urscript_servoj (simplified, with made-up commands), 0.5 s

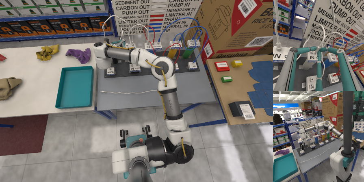R joints 127 0 -117 71 -123 85 12, 816 -19 1075, 81 -46 -36, -50 -87 0, 6, tips 0 -13 199, 4 6 197, -4 6 197. Torso joints 241. Base. Camera 157 -11 1738, 35 -6 -93, -16 -99 0
servoj([2.2152, 0.0029, -2.0352, 1.2424, -2.1418, 1.4913, 0.2013])
rq_move(247)
set_thumb([0.000, -0.013, 0.199])
set_index([0.004, 0.006, 0.197])
set_middle([-0.004, 0.006, 0.197])
set_torso([0.241])
set_base([0.000, 0.000, 0.0000])

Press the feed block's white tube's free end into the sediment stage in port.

servoj([2.1177, 0.0047, -2.0928, 1.1015, -2.1999, 1.3627, 0.1726])
rq_move(230)
set_thumb([0.000, 0.010, 0.190])
set_index([-0.014, -0.008, 0.186])
set_middle([0.015, -0.009, 0.186])
set_torso([0.243])
set_base([0.000, 0.000, -0.0001])
